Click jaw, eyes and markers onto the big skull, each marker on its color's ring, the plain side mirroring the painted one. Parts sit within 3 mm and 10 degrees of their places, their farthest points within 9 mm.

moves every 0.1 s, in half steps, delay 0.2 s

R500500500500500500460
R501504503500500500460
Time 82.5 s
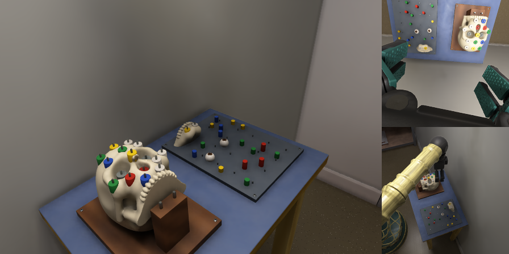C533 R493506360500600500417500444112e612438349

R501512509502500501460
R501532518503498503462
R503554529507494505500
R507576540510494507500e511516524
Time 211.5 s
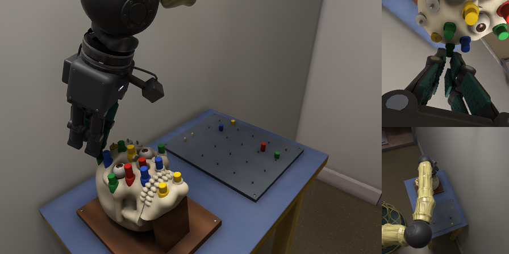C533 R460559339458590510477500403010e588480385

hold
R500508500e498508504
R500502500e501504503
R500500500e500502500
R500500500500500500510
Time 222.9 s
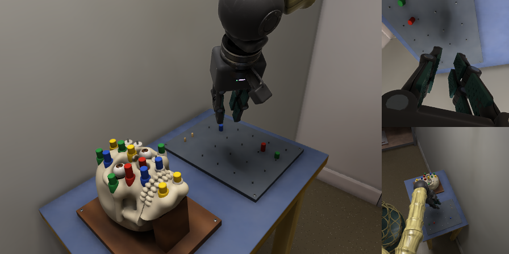C533 R522568373494590542401499486023e629474387

R567562531501506498500e557544518
R557556525501506498500e545538513
R539540517
R520524509500502500500
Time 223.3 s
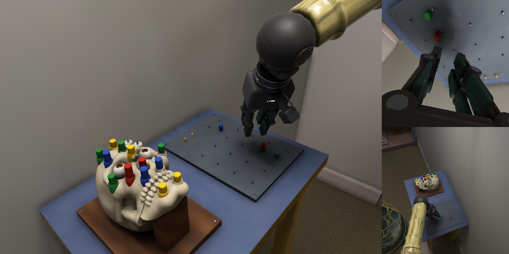C533 R538583380496590542400500490023e644483391

R507512503
hold
hold
hold
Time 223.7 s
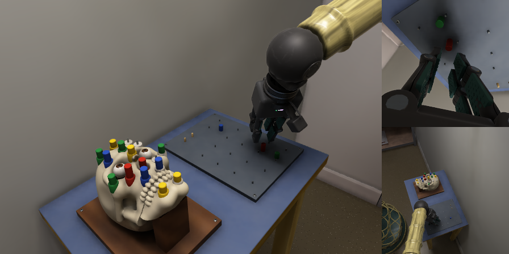C533 R542587382496590542400500492023e649487392

R500508500
R502516501
R502516501
R500512500
R501506498
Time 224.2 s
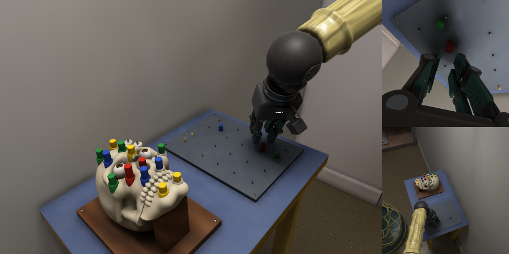C533 R542589382496590542400500492023e648488392

R500502500
R500500500
R500500500500502500477
hold
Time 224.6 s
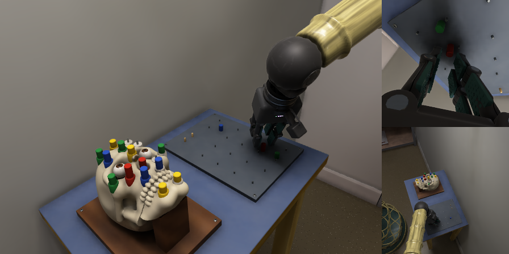C533 R543591382496590542400500492023e648489393

hold
hold
R498498499
R498490499
R497478497
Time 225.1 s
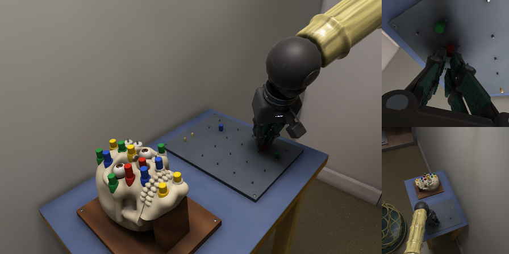C533 R543591382497590542400500493010e648489393

R486464487e492484492
R471452477500502500500e473474491
R455444463e452460486
R442440453500504500500e434452482
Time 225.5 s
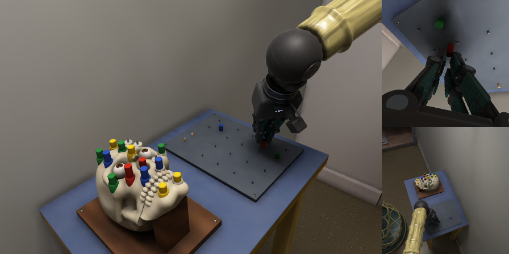C533 R541586381496590542400499493010e647486392

R435442448e424452480
R432446447500502500500e421454477
R432448447500504500500e420458474
R430452444e420462474
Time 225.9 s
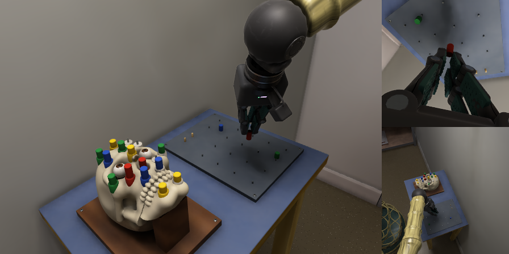C533 R530574372498590543400500495010e634476388

R429454441500502500500e420464472
R429456441500504500500e420466468
R428458441e421470466
R427462442499502502500e422472464
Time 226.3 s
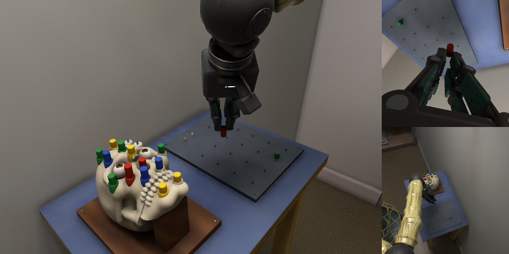C533 R514563359499590543400500497010e616467382

R427466442499504502500e423476462
R429470441e423482462
R437482449500502500500e429488467
R449494461500502500500e442494473
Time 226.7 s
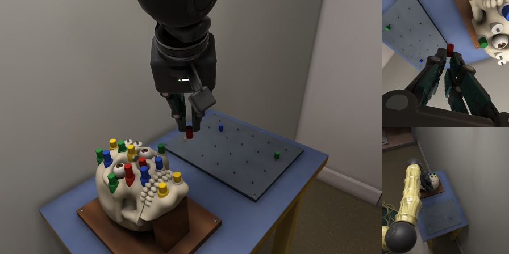C533 R498554346500590543400500500010e598461374

R469508476500502500500e461500483
R486512487499502502500e480504496
R495508496
hold
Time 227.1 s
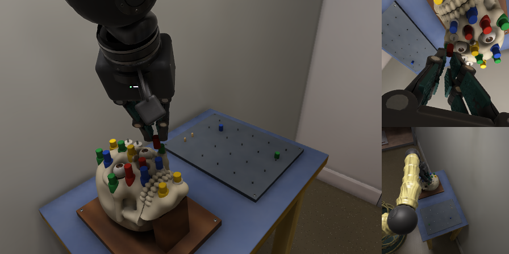C533 R487553337502590543400501502010e585459367

hold
hold
R502506501
R502510501
R502512501
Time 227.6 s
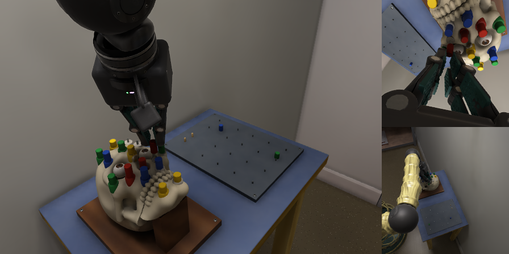C533 R487554337501591542400500503010e584460367

R500512500
R500514500
R500518500
R502520501
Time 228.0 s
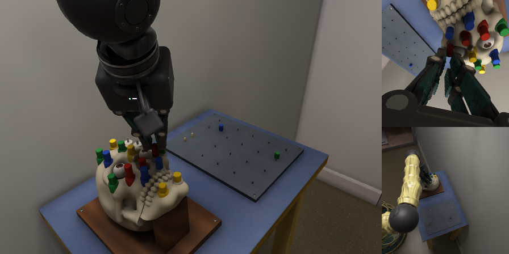C533 R487556337501591542400500503010e584460368

R501522503
R499522502
Re491512507
hold
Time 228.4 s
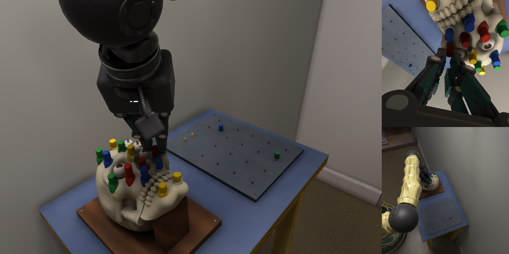C533 R487557337500591542400499503010e584460368

hold
R500508500
R500502500
hold
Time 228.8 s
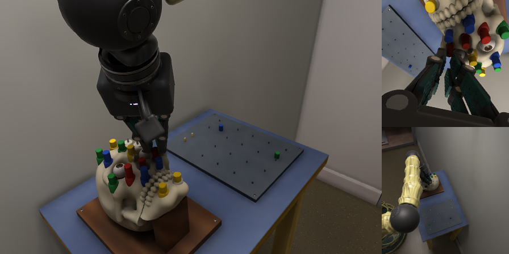C533 R487557337501591542400499503010e583461368

R500500500500500500510
R500500500500500500507
hold
hold
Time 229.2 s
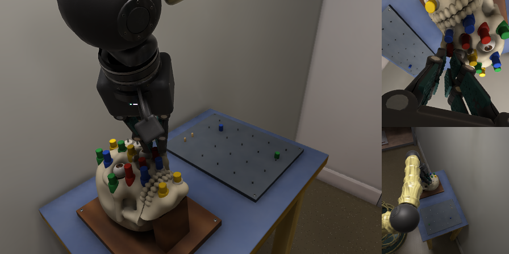C533 R487557337501591542400500503012e583461368

R500498500
R500488500
R504476502
R513460506e528490501
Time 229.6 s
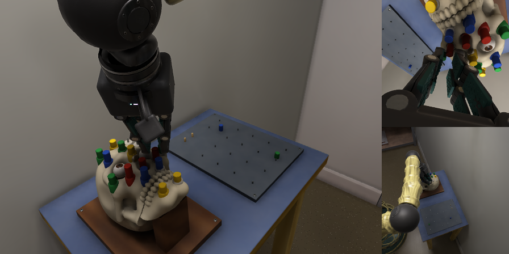C533 R487557337501591542400500503017e583461368

R526452516500500500506e543488506
R546462529e562490513
R564484538e577498522
R578510547e582512531
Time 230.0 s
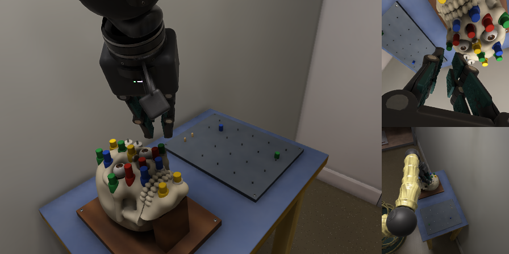C533 R490550339501591542400500503020e589458368

R584530552e585520536
R586544552e585526536
R583550551e581530535
R582554548e577536533
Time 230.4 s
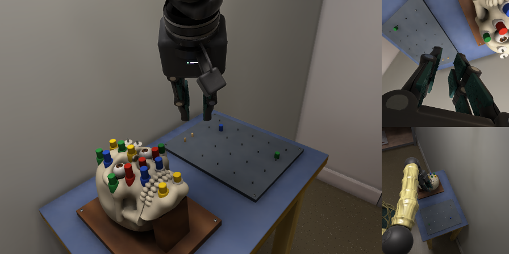C533 R506551349500591542400499503023e608460375

R580558547e576538531
R578562547501500498500e572542529
R576564546e573546527
R572566544e571550526
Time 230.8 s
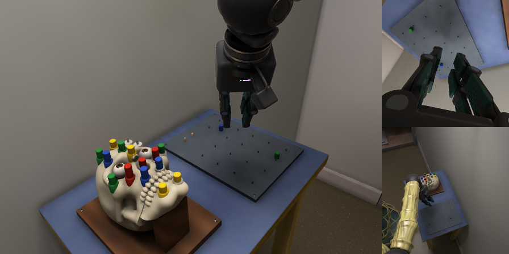C533 R524563360500591542400499502023e626468383

R571566542e570550524
R563564536e561548520
R552556531e551542513
R534540521e534530508
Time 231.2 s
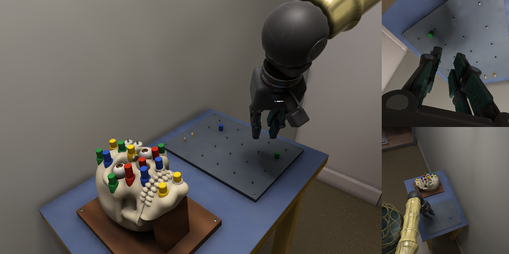C533 R541577370501591542400500502023e642479389

R519524511
R507512503
hold
hold
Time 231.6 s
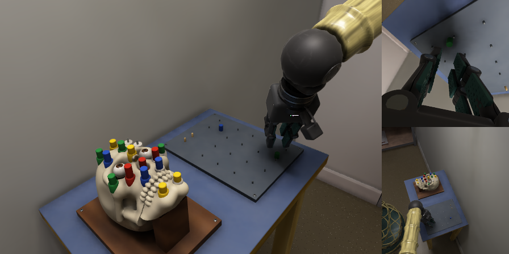C533 R549587375501591542400500502023e650486391

hold
R498510499
R498522499
R500526500
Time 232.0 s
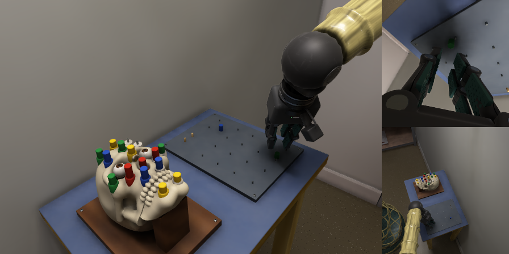C533 R549588375501590543400500502023e650486391

R501520498
R501510498
hold
hold
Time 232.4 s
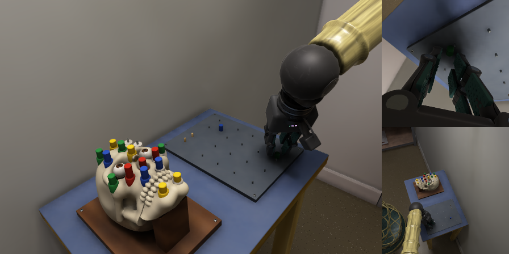C533 R549593375501590543400500502023e648488392

R498500499500500500477
hold
R500500500
hold
R500494500
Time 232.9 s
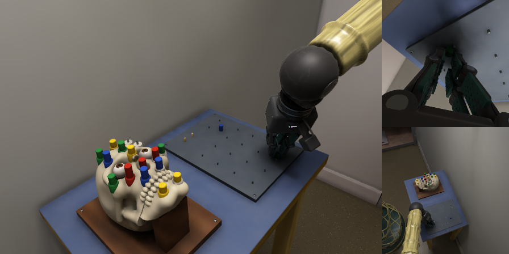C533 R549593375501590543400500502010e648488392

R498484499
R487472494e497488497
R470460489e478478495
R446452483e452466490
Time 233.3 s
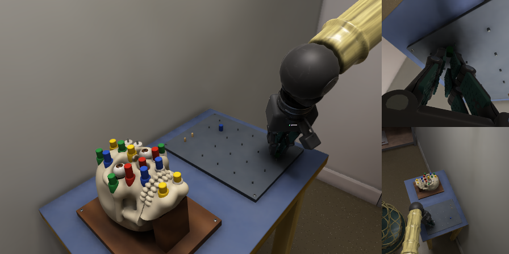C533 R549591375501591543400500502010e649487392

R427448477e429460487
R413448474e414458487
R410452472e410462485
R408456471e411468484
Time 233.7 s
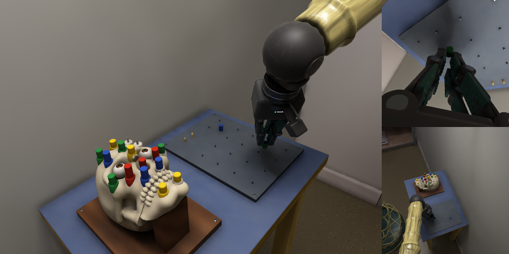C533 R538581372501590543400500503010e639480390

R408460471e412472482
R406460470e414476478
R406462470e414480476
R406464470e415482474
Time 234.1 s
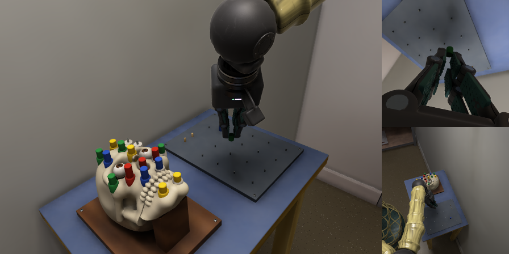C533 R519571366502590543400500503010e619473386

R405464472e416484473
R403466471e417488471
R404468470e417492471
R410474470e423496471
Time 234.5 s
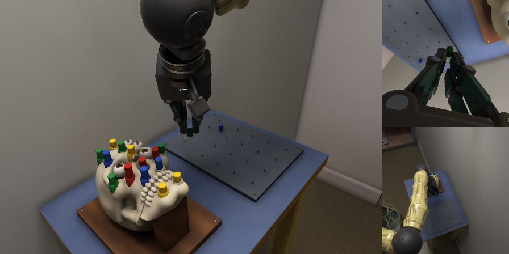C533 R498563359502590543400501503010e599469380

R422480475e433500473
R441488481e450502479
R462494488e467502486
R481498494
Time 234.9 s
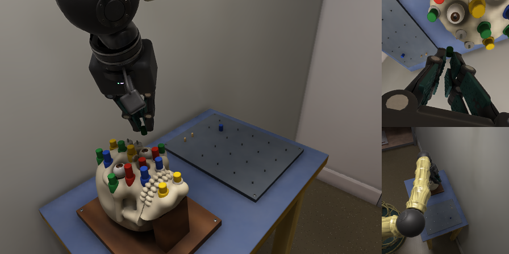C533 R478557353502590543400501503010e582468373

R494500499
hold
hold
hold
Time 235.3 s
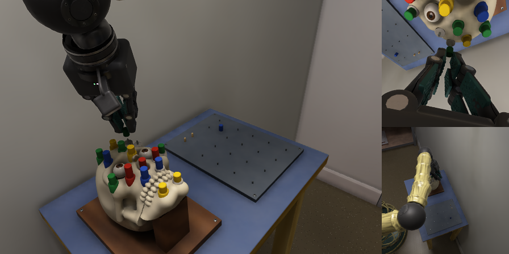C533 R472556351501590543400500502010e577468371

R501504498
R501508498
R500512500
R500512500
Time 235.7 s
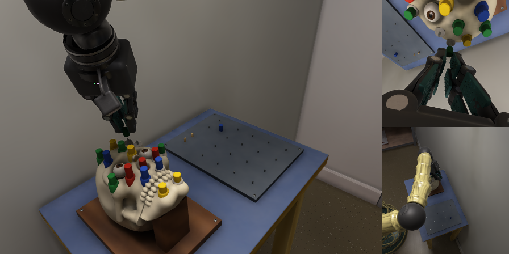C533 R473557351501590543400500502010e577468371

R500514500
R500518500
R502520501
R499522502
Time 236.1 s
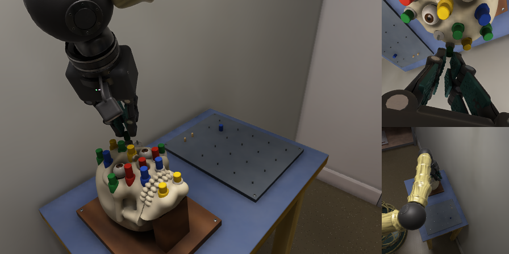C533 R472559351501590543400500503010e576468371

R499522502
Re494512508
hold
hold
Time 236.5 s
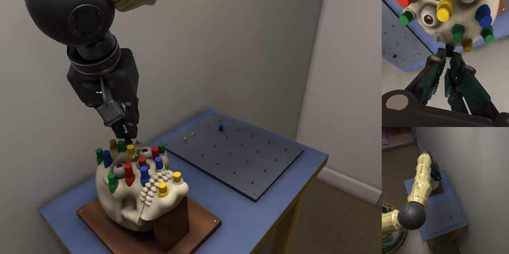C533 R473560351501590543400500503010e576469372

R499518502
R501520503
hold
hold
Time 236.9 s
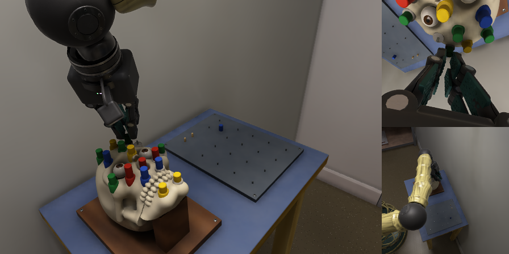C533 R473560351501590543400500503010e576469372

R500510500
R500502500
hold
R500500500500500500510
R500500500500500500507
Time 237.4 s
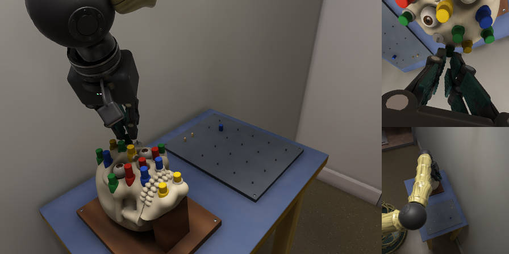C533 R473560351501590543400500503010e576469372

hold
hold
hold
R500490500
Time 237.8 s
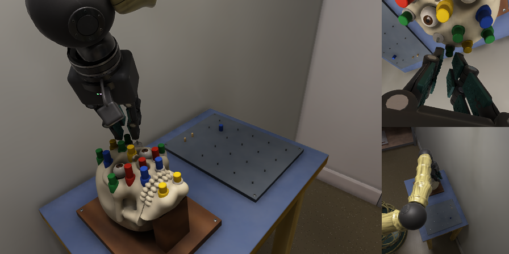C533 R473560351501590543400500503017e576469372

R502476501e509494499
R509458508e523490501
R519448521500500500506e538484503
R535458541e554488512
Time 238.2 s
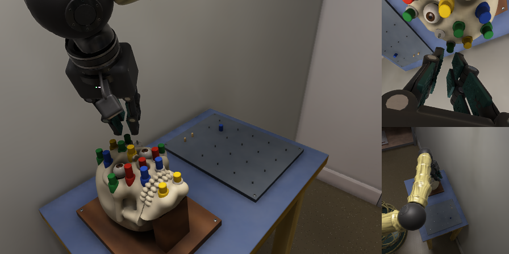C533 R473557351501590543400500502017e577468372

R550478556e566498524
R560504569e573510533
R564522578e575518539
R567536577e573524538
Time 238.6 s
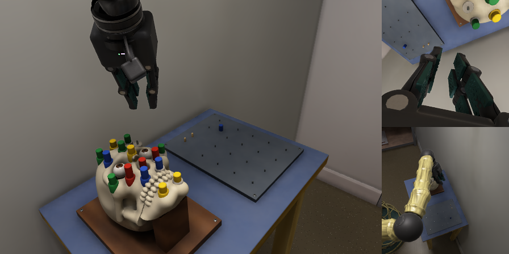C533 R482549362501590543400500502023e588466375

R563544575e569530536
R562552573e566534535
R561556570e562536533
R560558569e561536531
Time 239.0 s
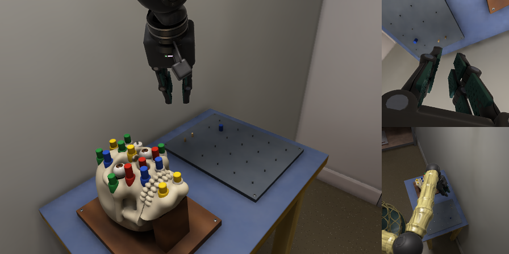C533 R496558379501591542400500502023e605471383

R558562567e557538529
R557566566e554542527
R556568563e551542524
R547564553e541538520
